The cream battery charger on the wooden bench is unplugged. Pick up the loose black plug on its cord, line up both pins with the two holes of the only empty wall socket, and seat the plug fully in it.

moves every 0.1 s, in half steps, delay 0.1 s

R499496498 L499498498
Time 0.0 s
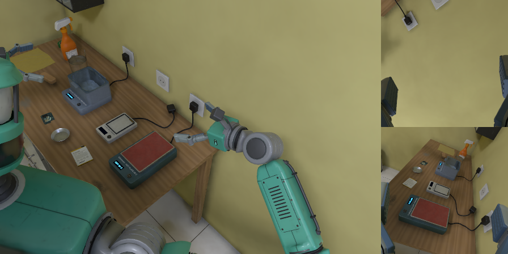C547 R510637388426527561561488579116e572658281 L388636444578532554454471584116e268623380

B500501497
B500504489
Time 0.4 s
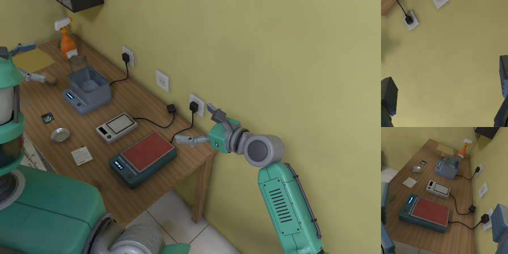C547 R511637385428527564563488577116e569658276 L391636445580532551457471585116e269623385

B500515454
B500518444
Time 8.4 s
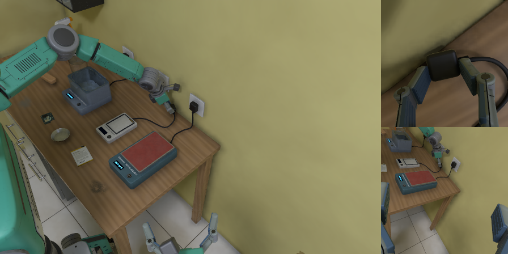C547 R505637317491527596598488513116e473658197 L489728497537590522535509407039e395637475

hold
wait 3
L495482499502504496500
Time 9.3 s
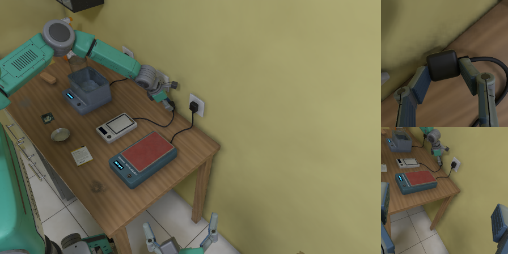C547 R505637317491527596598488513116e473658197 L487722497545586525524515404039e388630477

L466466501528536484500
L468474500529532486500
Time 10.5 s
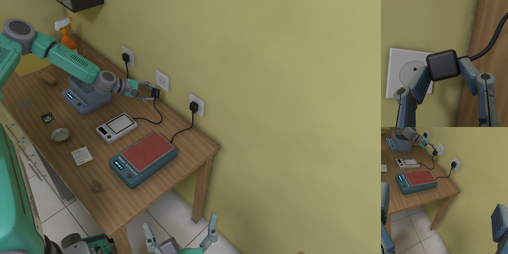C547 R505637317491527596598488513116e473658197 L468709499584542533483579442039e347645488

L476490511545516486500
L480492514545514486500
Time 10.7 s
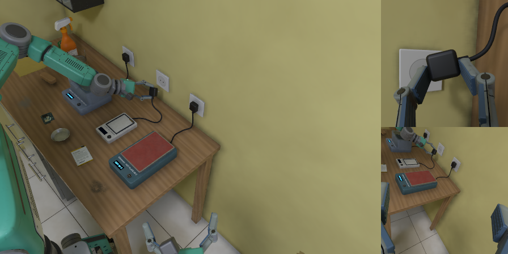C547 R505637317491527596598488513116e473658197 L466708501588533534484589457039e343650488

L485494513546514488500
L490494515542510490500
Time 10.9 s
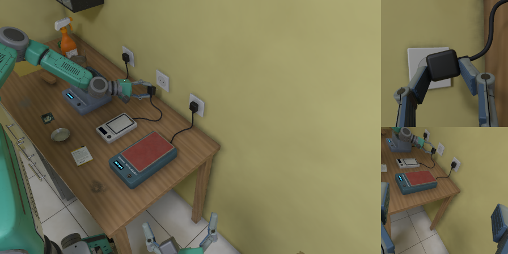C547 R505637317491527596598488513116e473658197 L464707502591523534487595472039e341653488

L496496514538508490500e502526499
L504496511526504492500e504520500
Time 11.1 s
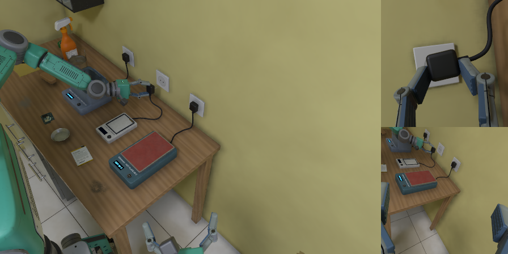C547 R505637317491527596598488513116e473658197 L463707504593514533489599487039e340655488

L505498509514502497500
hold
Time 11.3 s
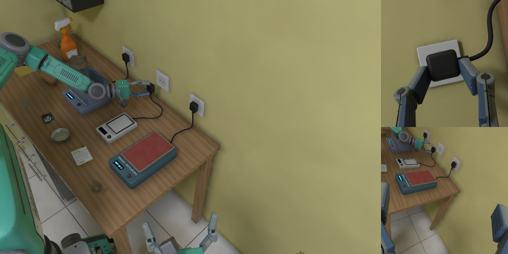C547 R505637317491527596598488513116e473658197 L464707505594509533492600495039e341657488

hold
hold
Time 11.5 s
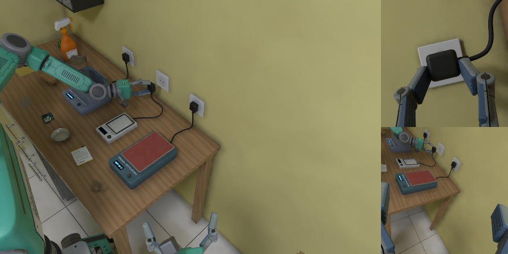C547 R505637317491527596598488513116e473658197 L464707505594509533492600496039e341657488

hold
L504496507503502501500
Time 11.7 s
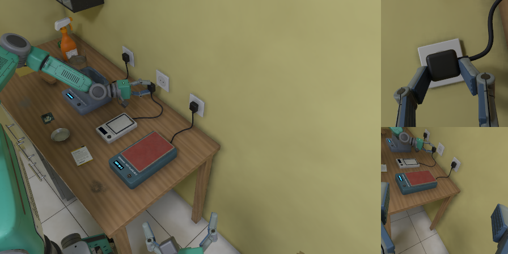C547 R505637317491527596598488513116e473658197 L464707505594509533492600496039e341657488

L511494512
L516492516
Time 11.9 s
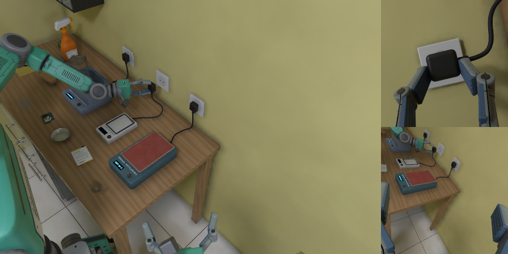C547 R505637317491527596598488513116e473658197 L465707506594509532492600497039e342657488

L517494518501500502500
L514494517
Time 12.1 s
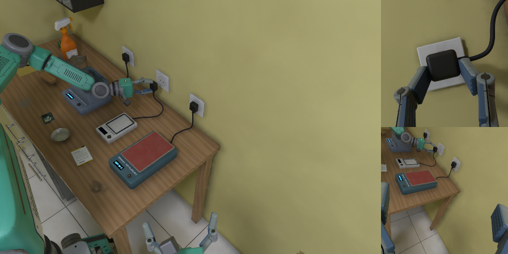C547 R505637317491527596598488513116e473658197 L467707508594509532491600498039e344657488

L512494514501500502500
L509496511
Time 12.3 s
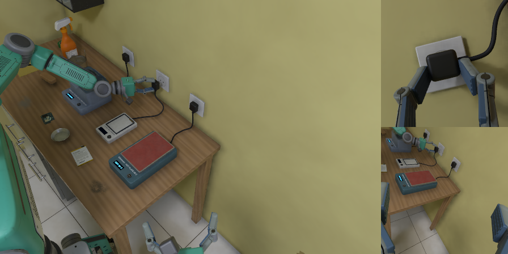C547 R505637317491527596598488513116e473658197 L469707510594509532491600498039e345657488

L509498511
L511498512
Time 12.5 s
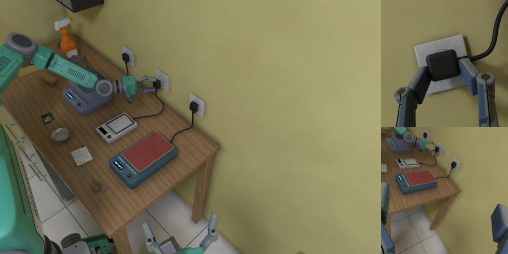C547 R505637317491527596598488513116e473658197 L470707511594510532490600498039e347657488

L512496514
L515496514
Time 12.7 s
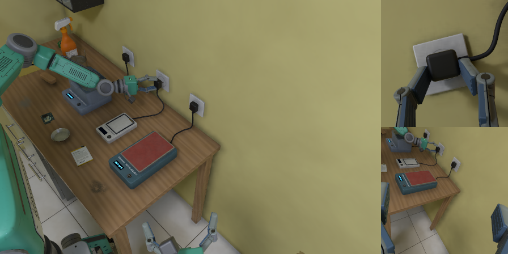C547 R504637317491527596598488513116e473658197 L471707512594510532491600498039e348657488

L521496520
L524498521
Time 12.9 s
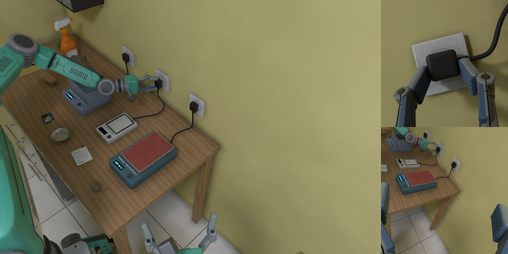C547 R504637317491527596598488513116e473658198 L472706513594510532491600498039e349657488

L525498520
L528498521
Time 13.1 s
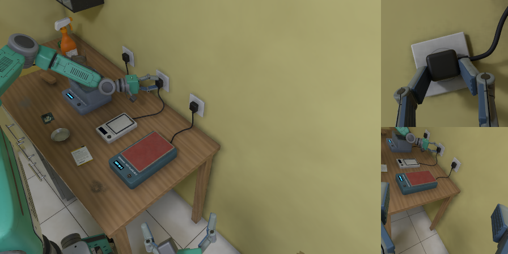C547 R504637316491527596598488513116e474658198 L472707513594510531491600498039e350657488

L528498521
hold
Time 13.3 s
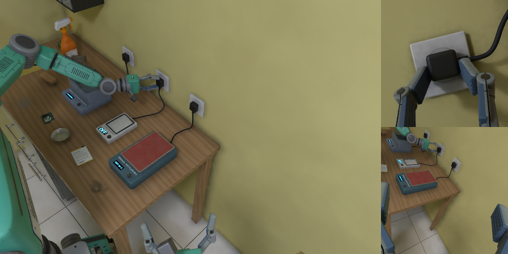C547 R504637316491527596598488513116e474658198 L473707514594509532491600498040e351657488

L521496516
L513496511
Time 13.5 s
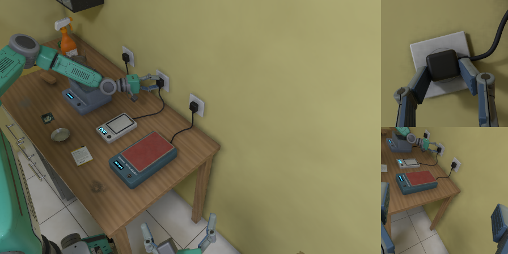C547 R504637316491527596598488513116e474658198 L473707514594509532491600498039e351657488

L505496504
L500496500
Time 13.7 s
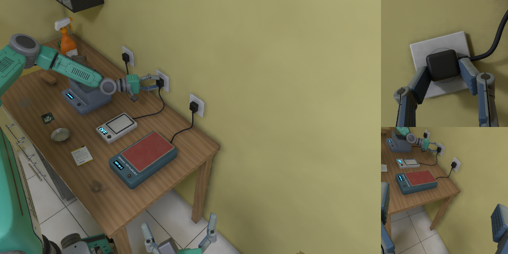C547 R505637317491527596598488513116e474658198 L473707514594509532491600498039e351657488

L497496499
L496496498
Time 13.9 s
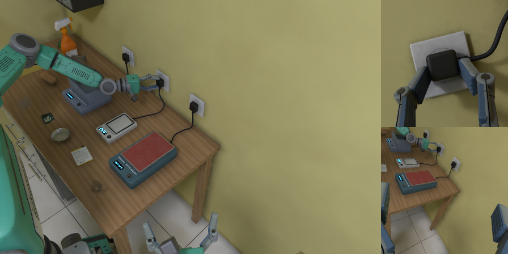C547 R505637317491527596598488513116e473658198 L473707514594509532491600498039e350657489

hold
hold
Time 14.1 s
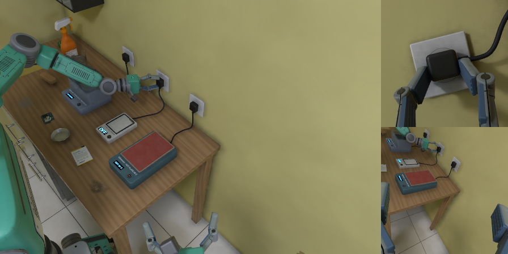C547 R505637317491527596598488513116e473658197 L473707514594510532491600498039e350657489

L497496499502500499522
hold
hold
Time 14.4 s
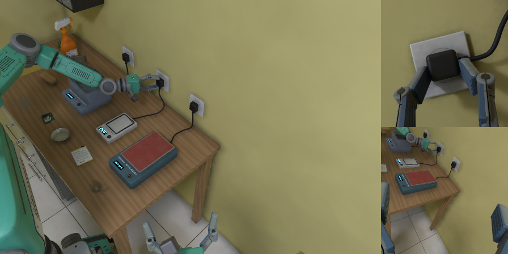C547 R505637317491527596598488513116e473658197 L473707514594509532491600498039e350657489

hold
hold
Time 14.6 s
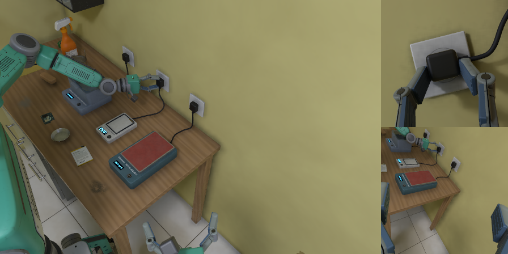C547 R505637317491527596598488513116e473658197 L473706514594509532491600498057e350657488

hold
L490494494
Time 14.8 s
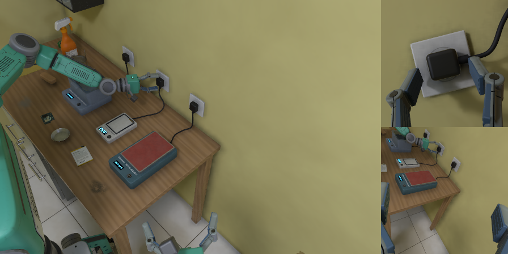C547 R505637317491527596598488513116e473658197 L473706514594509532491600498062e350657488

L474490487e477500499
L457482476e451496498
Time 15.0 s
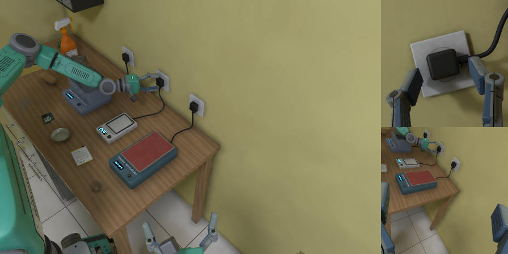C547 R505637317491527596598488513116e473658197 L472706513594509532491600498062e347656488

L443472465
L440460456
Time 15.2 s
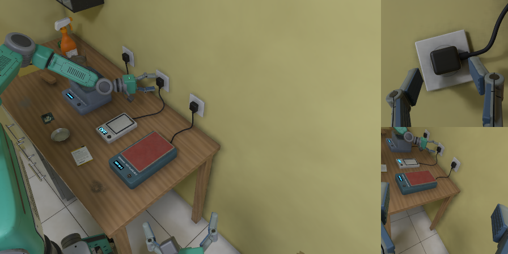C547 R505637317491527596598488513116e473658197 L467704511594509533491600498062e341655488

L442450450
L450452453
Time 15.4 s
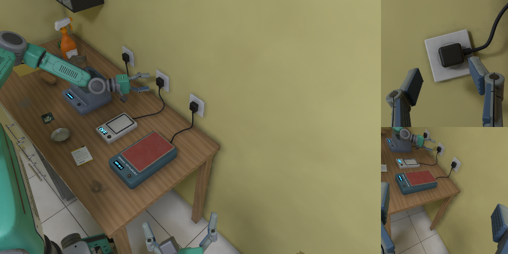C547 R505637317491527596598488513116e473658197 L460700506594509533491600498062e333653487

L462460462
L476474474
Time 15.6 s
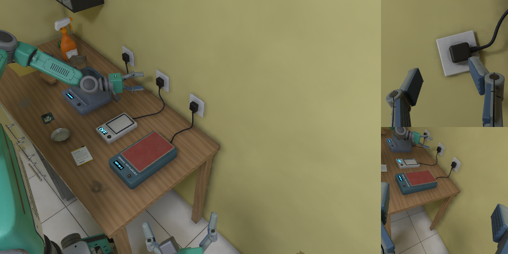C547 R505637317491527596598488513116e473658197 L455695501594509533491600498062e328652486

L489486488
hold
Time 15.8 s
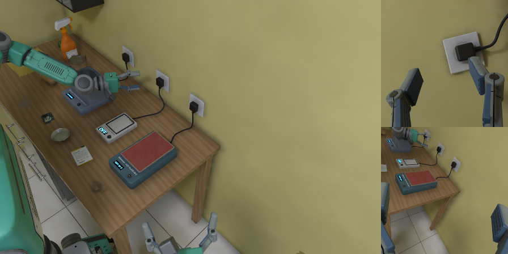C547 R505637317491527596598488513116e473658197 L453693499594509533491600498062e326652486

hold
hold
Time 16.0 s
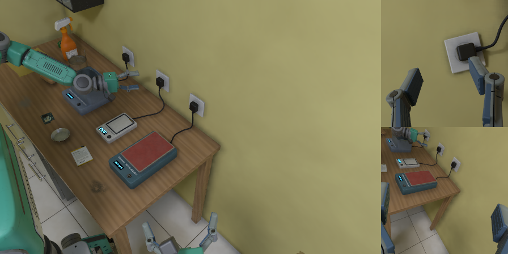C547 R505637317491527596598488513116e473658197 L453693499594509533491600498062e326652486

hold
hold
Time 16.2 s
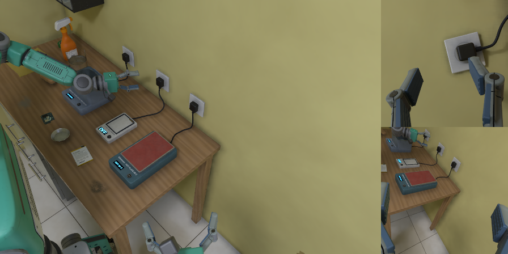C547 R505637317491527596598488513116e473658197 L453693499594509532491600498062e326652486

hold
hold
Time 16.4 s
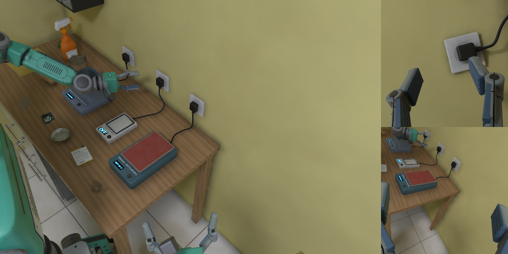C547 R505637317491527596598488513116e473658197 L453693499594509532491600498062e326652486

hold
hold
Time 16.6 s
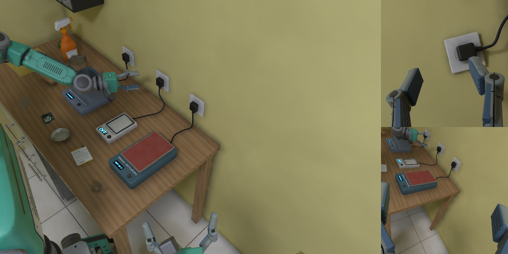C547 R505637317491527596598488513116e473658197 L453693499594509532491600498062e326652486

done
